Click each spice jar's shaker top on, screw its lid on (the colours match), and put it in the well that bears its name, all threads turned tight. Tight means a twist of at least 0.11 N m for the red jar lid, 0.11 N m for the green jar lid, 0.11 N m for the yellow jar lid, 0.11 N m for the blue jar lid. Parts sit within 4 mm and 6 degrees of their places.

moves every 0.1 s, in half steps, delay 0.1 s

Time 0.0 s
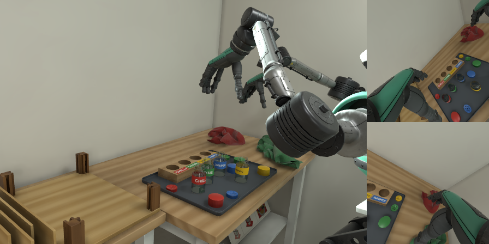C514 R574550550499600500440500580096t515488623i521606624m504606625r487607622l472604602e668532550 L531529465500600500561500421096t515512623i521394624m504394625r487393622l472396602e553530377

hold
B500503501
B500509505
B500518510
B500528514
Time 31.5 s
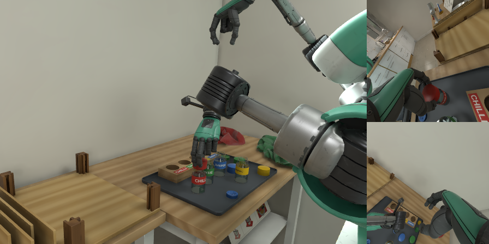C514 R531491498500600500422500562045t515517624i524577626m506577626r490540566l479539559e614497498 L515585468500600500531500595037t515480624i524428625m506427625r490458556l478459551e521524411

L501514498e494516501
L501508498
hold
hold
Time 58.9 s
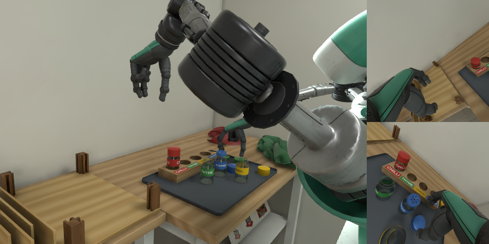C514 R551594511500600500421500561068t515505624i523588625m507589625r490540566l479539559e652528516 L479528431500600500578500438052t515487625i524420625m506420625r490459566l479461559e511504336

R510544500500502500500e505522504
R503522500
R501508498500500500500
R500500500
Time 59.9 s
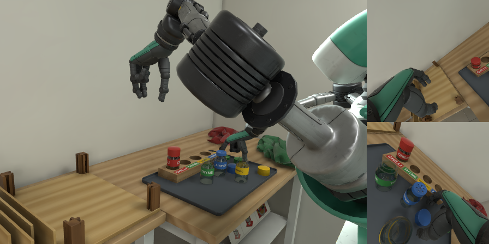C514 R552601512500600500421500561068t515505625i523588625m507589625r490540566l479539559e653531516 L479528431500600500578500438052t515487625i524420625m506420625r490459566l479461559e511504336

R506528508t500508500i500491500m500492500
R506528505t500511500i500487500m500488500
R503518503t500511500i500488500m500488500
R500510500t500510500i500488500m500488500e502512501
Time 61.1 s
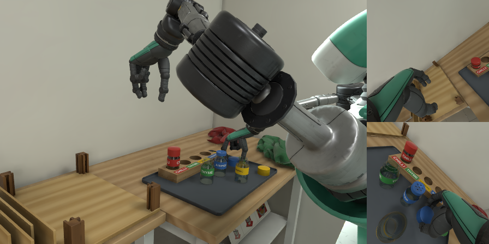C514 R552593512500600500411500546037t516519624i524572625m506572625r490540562l479540556e658532515 L479528431500600500578500438052t515487625i524420625m506420625r490459566l479461559e511504336

R459402471498448499500r500500497l500500498
R444442461498450499500
R438486456500456500500t502529492r500501497l500501498e435476506
R454518467500468500500e454492506
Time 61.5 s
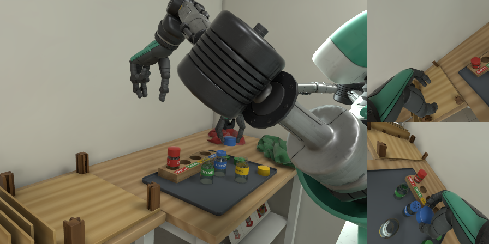C514 R542577505500600500401500510037t516519624i523571625m506572625r491540559l479540554e649526516 L479528431500600500578500438052t515487625i524420625m506420625r490459566l479461559e511504336

R479530485499480502500e475500502
R497522495499490502500r499501499l500501499e493508502
Re500502500
R500502500500498500500
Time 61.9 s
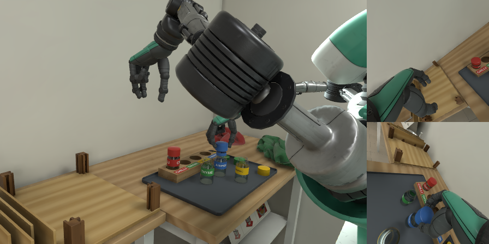C514 R538581502500600500400500497037t516519624i523571625m506572625r490541557l479541552e645526517 L479528431500600500578500438052t515487625i524420625m506420625r490459566l479461559e511505336

Rt501529492r500501499l500501499
R500500500
hold
hold
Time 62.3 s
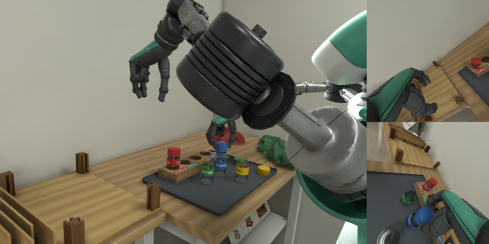C514 R537581502500600500400500496037t515519624i523571625m506572625r490542556l478542551e645526516 L479528431500600500578500438052t515487625i524420625m506420625r490459566l479461559e511504336

hold
R501510498
R503520500
R502526501
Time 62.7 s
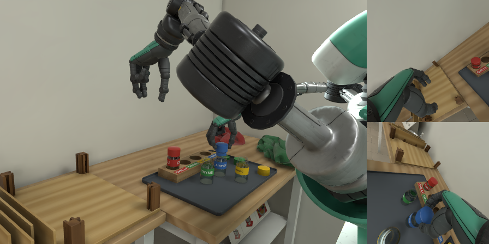C514 R538583502500600500400500496037t515519624i523571625m506572625r490542556l478542551e645527517 L479528431500600500578500438052t515487625i524420625m506420625r490459566l479461559e511504336

R502524501
R500520500
R500516500
R500508500
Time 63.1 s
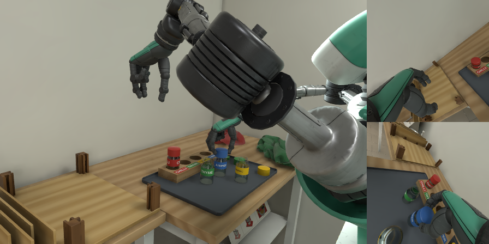C514 R538587502500600500400500496037t515519624i523571625m506572625r490542556l478542551e645528517 L479528431500600500578500438052t515487625i524420625m506420625r490459566l479461559e511504336

hold
hold
R500508500498508499500t503533490i498483495m500484494r500501500
R502512501500544497500t503535489i498482495m500482494
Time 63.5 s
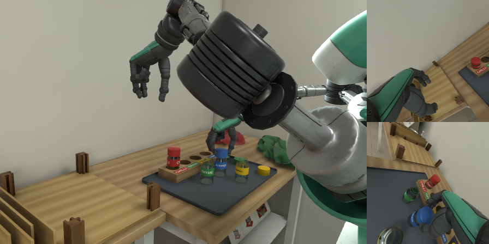C514 R538587502500600500400500498037t515519624i523570625m506572625r490542556l478542551e645528517 L479528431500600500578500438052t515487625i524420625m506420625r490459566l479461559e511504336

R500516503501582498500t504536488m499482494
R500516503501600498500
R501518506500604500500
R501518506500606500500
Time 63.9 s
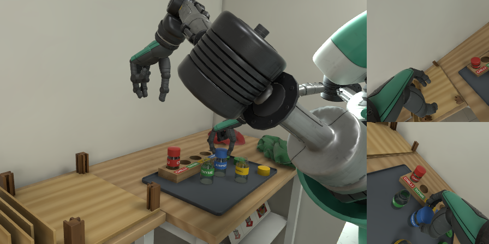C514 R538588502499600499420500560037t515519624i524570625m506571625r490543556l478542551e638524516 L479527431500600500578500438052t515487625i524420625m506420625r490459566l479461559e511504336

R502518507501606498500
R502520507503606497500
R503520505503604497500
R505518507500604497500
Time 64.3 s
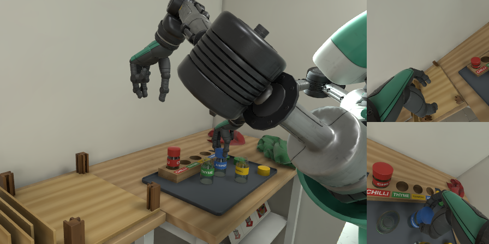C514 R538588503499600500485500599037t515518624i524569625m506571625r490543556l478542551e619522513 L479527431500600500578500438052t515487625i524420625m506420625r490459566l479461559e511504336

R506520505500606497500
R505520504501606496500 L499500504
R505520504501604496500
R506518502500604497500
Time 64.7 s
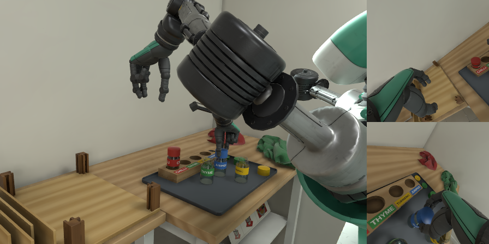C514 R538588503499600500559501581037t515518624i523569625m506570625r490543556l478542551e603526507 L479527431500600500578500438052t515487625i524420625m506420625r490459566l479461559e511505336

R506520502500604497500
R506520502500604497500
R506520499500604497500
R506518499500604497500
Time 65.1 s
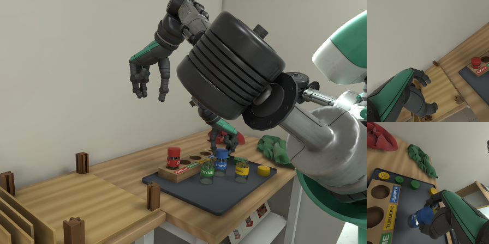C514 R539588503499600500599501517037t515518624i523569625m506570625r490543556l478542551e596528503 L479527431500600500578500438052t515487625i524420625m506420625r490459566l479461559e511505336

R503518500500604497500
R503518500500604497500
R504518498500604497500
R504518498500604497500
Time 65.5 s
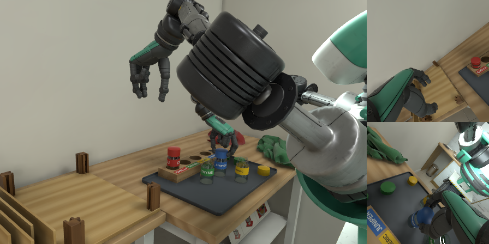C514 R539589502499600501583501444037t515518624i523569625m506570625r490543556l478542551e597531505 L479528431500600500578500438052t515487625i524420625m506420625r490459566l479461559e511505336

R501518498498604499500
R501518498500604500500
R501518498498604499500
R501518498498604499500
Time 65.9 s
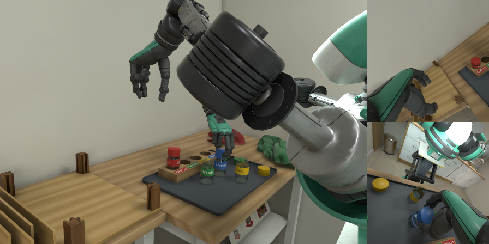C514 R539589502499600501511501401037t514518624i523569625m506570625r490543556l478542551e611532512 L479527431500600500578500438052t515487625i524420625m506420625r490459566l479461559e511505336

R500518497498604499500
R500520497500604497500
R500520500500606497500
R500520500500604500500
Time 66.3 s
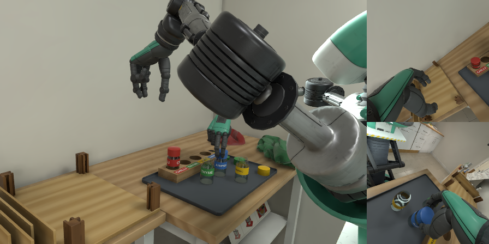C514 R538589502500600501446501416037t514518624i523569625m506570625r490543556l478542551e630531517 L479527431500600500578500438052t515487625i524420625m506420625r490459566l479461559e511505336

R501520498499578502500
R501518498497536500500
hold
hold
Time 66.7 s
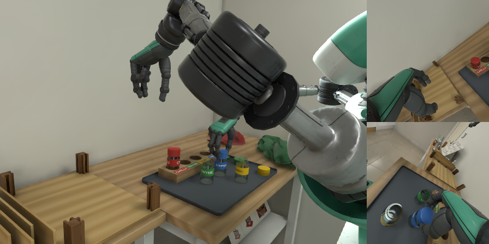C514 R538589502499600500420499440037t514518624i523569625m506571625r490543556l478542551e638529517 L479527431500600500578500438052t515487625i524420625m506420625r490459566l479461559e511505336

Rt504535490m500484495
R501512498t502517497i499492498m500492498
R501504498t500500499i500501500m500499500
R501502498500498497500t500499500m500501500e498492499
R503500500498494499500t500499500i500502500m500502500
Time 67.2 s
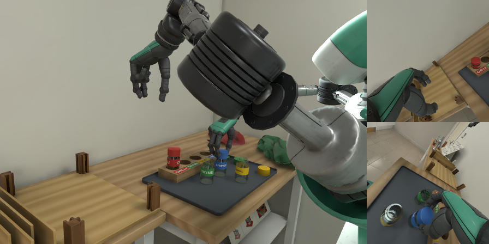C514 R538588502500600500420500439040t514516624i523570625m506571625r490543556l478542551e638528517 L479528431500600500578500438052t515487625i524420625m506420625r490459566l479461559e511504336

R502498504500482500500t500499500i500502500m500502500
R504500508500462500500t500498500i500503500m500503500
R501498508500430500500t501494500i500510500m500509500r500500503l500500502
R499500504498402499500t501493500i500512500m500511500r500500504l501498505
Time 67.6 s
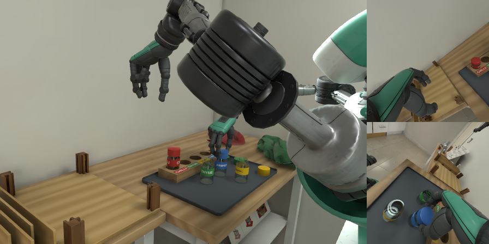C514 R539588503500600501435501424045t514514624i524574625m506575625r490543556l478542551e632530517 L479527431500600500578500438052t515487625i524420625m506420625r490459566l479461559e511504335

R499500502497388500500r500499504l501497505
R498498499497386500500i500505500r500496505l501498505
R500498500500386500500r500497504l500500503
R500500500500386500500r500498503l500500502e401498457
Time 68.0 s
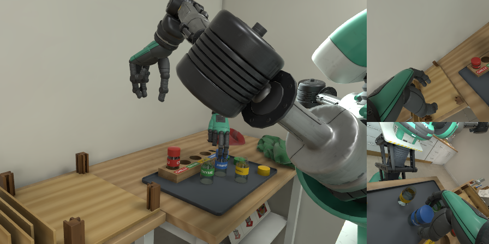C514 R538588503499600500511500401062t515508624i524585625m506585625r490540562l479539557e610534512 L479528431500600500578500438052t515487625i524420625m506420625r490459566l479461559e511504336

R500498500500386500500t500501500r500500502l500500502
R498498499501386498500e429474451
R498500499501388498500r500501501e443458453
R500498500501388498500r500501501e462448458
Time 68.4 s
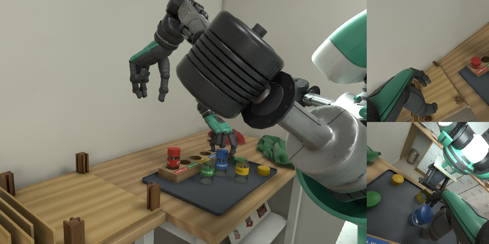C514 R538589503499600499582500443062t515508624i524585625m506585625r490540565l479539559e595529503 L479528431500600500578500438052t515487625i524420625m506420625r490459566l479461559e511504336

R502498501501388498500
R502498501500388500500e500458487
R502500501500386500500
R502500501500386500500
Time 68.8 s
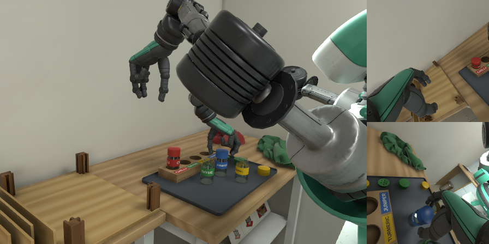C514 R538588503500600500594500534061t515508624i524585625m506585625r490540566l479540559e595520499 L479528431500600500578500438052t515487625i524420625m506420625r490459566l479461559e511504336

R500498500499388502500
R500498500499388502500
R500500500500388500500
R501500498500388500500
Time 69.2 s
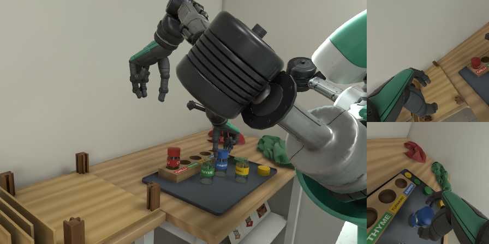C514 R538588503500600500546500589061t515508624i524585625m506585625r490540566l479540559e606513504 L479528431500600500578500438052t515487625i524420625m506420625r490459566l479461559e511504336

R501500498499388502500
R500500500499388502500
R500500500500388500500
R501500498498390499500e601524529
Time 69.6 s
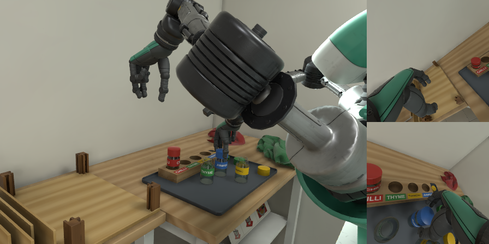C514 R538588503500600500464500593061t515508624i524585625m506585625r490540566l479540559e626514512 L479528431500600500578500438052t515487625i524420625m506420625r490459566l479461559e511504336

R501500498497392500500
R500500500497396500500e584528515
R502502501497406500500
R500500503497416500500
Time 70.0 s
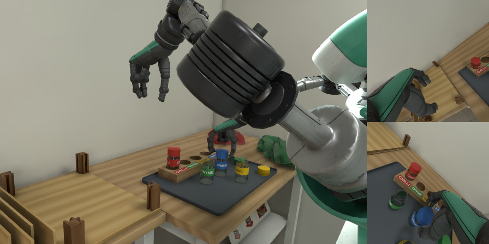C514 R538588503501600501408501540061t515508624i524585625m506585625r490540566l479540559e642520515 L479528431500600500578500438052t515487625i524420625m506420625r490459566l479461559e511504336

R499500502497426500500
R499500502497452503500
R500500503
hold
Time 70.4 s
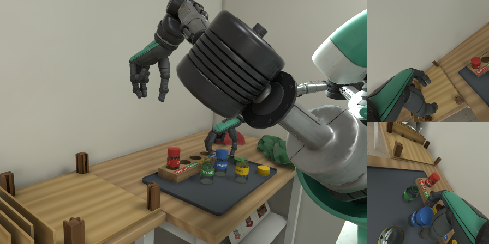C514 R538588503500600500400500496061t515508624i524585625m506585625r490540566l479540559e645524516 L479528431500600500578500438052t515487625i524420625m506420625r490459566l479461559e511504336

hold
R502498501t500503500i500497500m501498500
R500496503t500509500i500492500m501492500
Rt500513500i500488500m500488500
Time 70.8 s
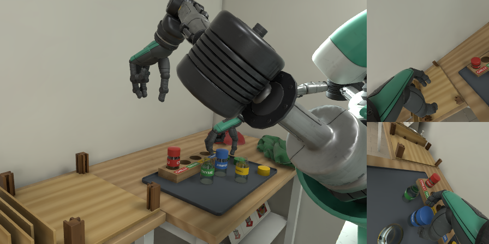C514 R538588503499600500400499497051t515514624i524580625m507580625r490540566l479540559e645524516 L479528431500600500578500438052t515487625i524420625m506420625r490459566l479461559e511504336

R500498500t500512500i500488500m500488500
R500498500501502498500t500510500i500488500m500488500
Rt501505499i500498499m500498499
Rt503523495i499491498m499492497r500500498l500500498
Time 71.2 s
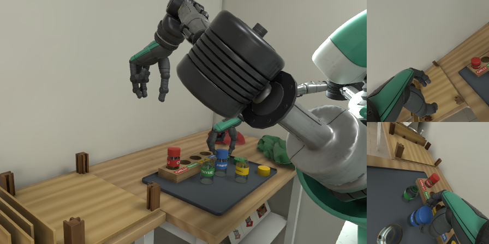C514 R538588503500600501400500497039t514517625i524572626m507571626r490540566l479540559e645523516 L479528431500600500578500438052t515487625i524420625m506420625r490459566l479461559e511504336

Rt505540486i498484495m499485493r500500497
Rt505542483i497479494m499481492l501500497
Rt505543482i497475493m500478491r500500497
Rr500500497l501501498
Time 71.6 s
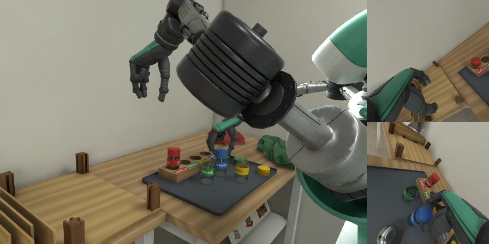C514 R538588504500600501400500498036t515522624i524574625m506572625r490540563l479540557e645523516 L479528431500600500578500438052t515487625i524420625m506420625r490459566l479461559e511504336

Rt504542483l500500498
Rr500500497l500500498
R501498498
Rt505543482r500501497l500501498
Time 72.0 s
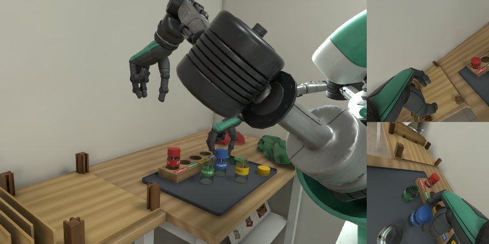C514 R538588503500600501400500498036t514521624i524573625m507572625r491540559l479540554e645523516 L479528431500600500578500438052t515487625i524420625m506420625r490459566l479461559e511504336

hold
R500498500
Rt506543482r499501498l500501498
R500506500500510500500
R502518501500524500500
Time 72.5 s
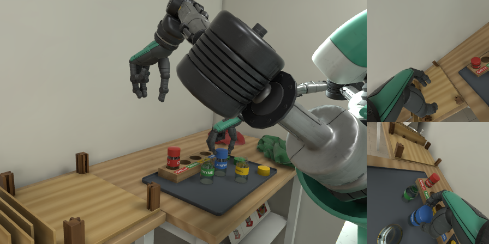C514 R538588504500600501400500498036t514521624i524573625m507572625r490542557l478541552e645523516 L479528431500600500578500438052t515487625i524420625m506420625r490459566l479461559e511504336

R503524500500548500500
R504528501500578497500
R503530503500598497500
R503532505500606497500
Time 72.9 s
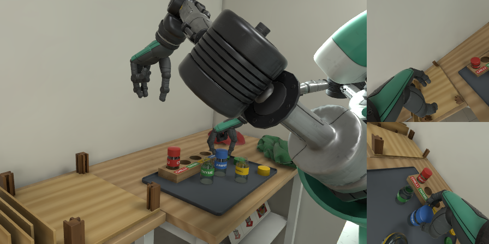C514 R539588503500600500409499541036t513521624i524573625m507572624r490542556l478542551e640520515 L480527431500600500578500438052t515487625i524420625m506420625r490459566l479461559e511504336

R505534504500606497500
R506534505500606497500
R506534505500606497500
R506534505501606496500
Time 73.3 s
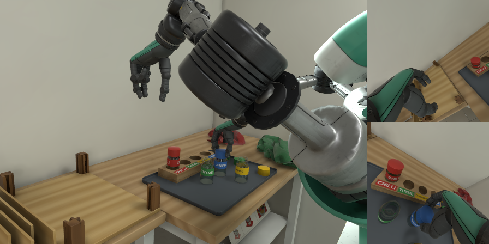C514 R539589504498600500463500593036t513520624i524571625m507571624r490542556l478542551e622517512 L480527430500600500578500438052t515487625i524420625m506420625r490459566l479461559e511504336

R507534504499606494500
R507534504498606496500
R507534504498606496500
R509534502499604494500
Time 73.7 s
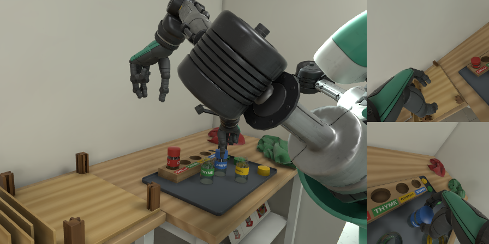C514 R539589503498600500539501592036t513519624i524570625m507570623r490542556l478542551e606520507 L479527430500600500578500438052t515487625i524420625m506420625r490459566l479461559e511504336

R507534501498604496500
R507532501498606496500
R504532501498606496500
R504532501497604497500
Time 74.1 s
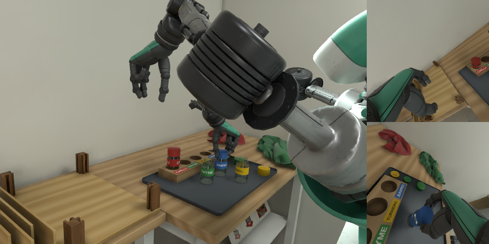C514 R540590503499600501593501538036t513518624i524570625m507569623r490542556l478542551e596527503 L479528431500600500578500438052t515487625i524420625m506420625r490459566l479461559e511504336

R503532500498604499500
R503532500498604499500
R503532500498604499500
R504532501497604497500
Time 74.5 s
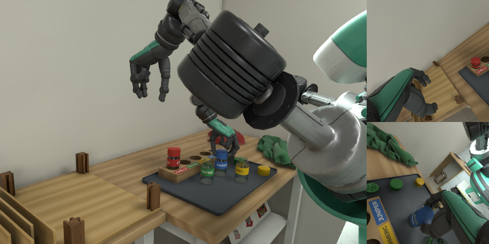C514 R539590502499600501593502462036t511518624i524569624m507569623r490542556l478542551e597532505 L479527431500600500578500438052t515487625i524420625m506420625r490459566l479461559e511504336

R504532501497606497500
R503532503500606497500
R502532501500606497500
R500530503498586499500t512545483i497481494m498481494r500501500
